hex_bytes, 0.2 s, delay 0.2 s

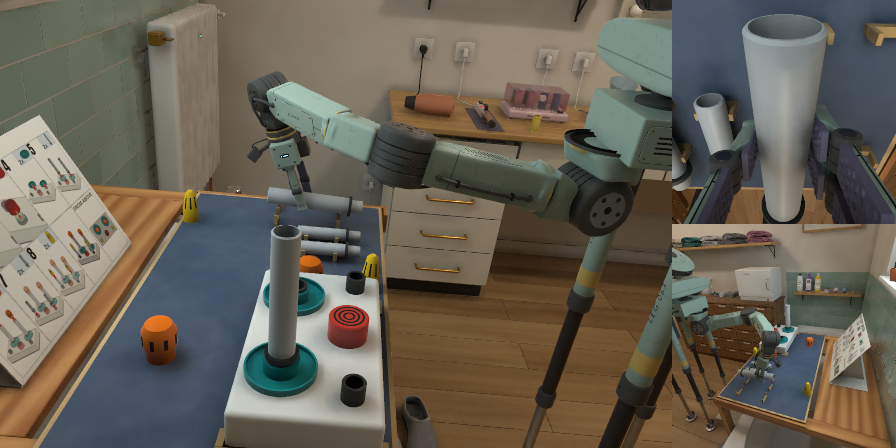R -36 522 1126, 32 95 -1, 3 0 100, 34. Base. Camera 603, 3 46 89, 100 -8 0

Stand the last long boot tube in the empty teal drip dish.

7BF6A66727E69D076CC3D800800800
